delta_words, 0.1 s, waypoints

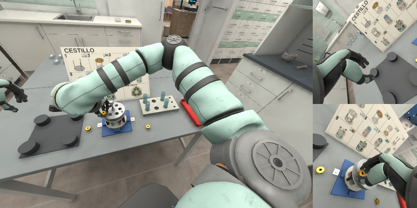R -189 379 296, 0 100 0, 7 0 100, 17, tips 14 25 104, 20 55 105, 6 55 105. L -417 292 243, 0 100 0, 30 0 -95, 29, tips 12 -19 104, 20 -61 105, 5 -61 105. Base. Camera 494, 7 71 70, 100 -10 0

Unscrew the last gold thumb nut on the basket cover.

R ccw 33 close 16t500507499i500495499m500496499 L right 0 open 1t500500500i500499500m500501500 B500499500
